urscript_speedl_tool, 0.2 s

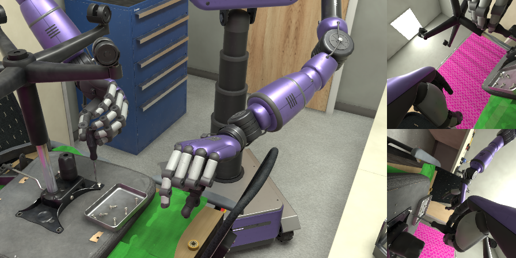R -284 683 1080, -19 23 -96, 98 -5 -21, 26, tips 26 55 218, 37 106 219, 7 108 219, -21 102 213, -48 106 191. L -24 759 866, -33 66 -68, 53 72 44, 45, tips 27 -33 218, 27 -132 220, 11 -76 130, -17 -70 116, -37 -68 104. Camera 1605, 1 52 86, 100 -2 0

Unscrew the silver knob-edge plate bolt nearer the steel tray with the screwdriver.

speedl(in_tool([0.006, 0.013, -0.002, 0.89, -0.05, 0.20]), a=5) # right
rq_move(239) # right
set_thumb([0.000, 0.000, 0.000]) # right
set_index([0.000, 0.000, 0.000]) # right
set_middle([0.000, 0.000, 0.000]) # right
set_ring([0.000, 0.000, 0.000]) # right
set_little([0.000, 0.000, 0.000]) # right
speedl(in_tool([0.000, 0.000, 0.000, 0.00, 0.00, 0.00]), a=5) # left
rq_move(187) # left
set_thumb([0.000, 0.000, 0.000]) # left
set_index([0.000, 0.000, 0.000]) # left
set_middle([0.000, 0.000, 0.000]) # left
set_ring([0.000, 0.000, 0.000]) # left
set_little([0.000, 0.000, 0.000]) # left
